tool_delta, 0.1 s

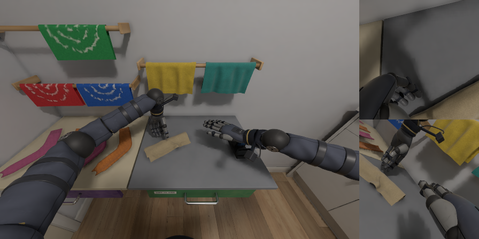R 181 436 372, -25 93 28, -62 -37 69, 30, tips 55 104 75, 26 144 97, 4 154 102, -17 145 98, -40 123 86. L -82 464 448, 29 85 -43, 47 -52 -71, 63, tips 15 -9 124, 21 -85 125, 4 -89 125, -12 -85 121, -28 -87 109. Base. Head 0 39. Camera 1318, 0 63 78, 100 0 0

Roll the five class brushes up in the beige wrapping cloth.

R500500500500500500499t500500501i500500500m500499501r500500500l500499501 L500511502514500500498t500501500i500499500m500504500r500500500 B500500500
